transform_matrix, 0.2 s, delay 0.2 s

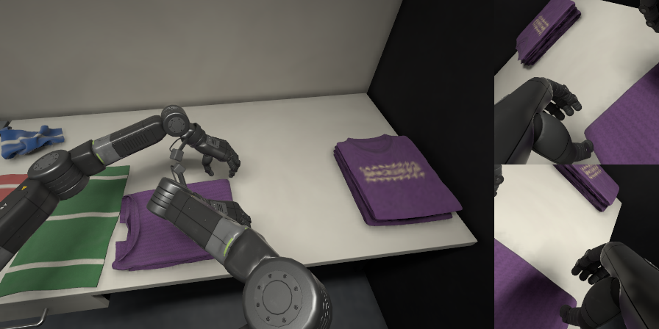R 526 -55 891, 2 -2 -100, 71 -70 3, 46, tips 15 17 124, 21 77 125, 4 77 125, -12 78 122, -28 79 109. L 673 68 889, 1 -2 -100, -49 87 -2, 46, tips 15 -17 124, 21 -78 126, 4 -78 125, -13 -78 121, -27 -79 109. Base. Camera 258 -277 1525, 57 34 -75, 51 -86 0
right matrix: 0.703 0.711 0.019 0.526 0.712 -0.702 -0.020 -0.055 -0.001 0.028 -1.000 0.891; gripper: 0.046; thumb: 0.015 0.017 0.124; index: 0.021 0.077 0.125; middle: 0.004 0.077 0.125; ring: -0.012 0.078 0.122; little: -0.028 0.079 0.109
left matrix: -0.870 -0.494 0.008 0.673 -0.494 0.870 -0.016 0.068 0.001 -0.018 -1.000 0.889; gripper: 0.046; thumb: 0.015 -0.017 0.124; index: 0.021 -0.078 0.126; middle: 0.004 -0.078 0.125; ring: -0.013 -0.078 0.121; little: -0.027 -0.079 0.109
base: 0.000 0.000 0.000

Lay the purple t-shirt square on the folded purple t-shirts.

right matrix: 0.704 0.710 0.016 0.530 0.710 -0.704 -0.017 -0.060 -0.001 0.023 -1.000 0.888; index: 0.021 0.077 0.126; little: -0.028 0.080 0.109
left matrix: -0.870 -0.492 0.005 0.677 -0.492 0.870 -0.013 0.064 0.002 -0.013 -1.000 0.885; ring: -0.013 -0.078 0.122; little: -0.027 -0.080 0.109
base: 0.000 0.000 -0.001
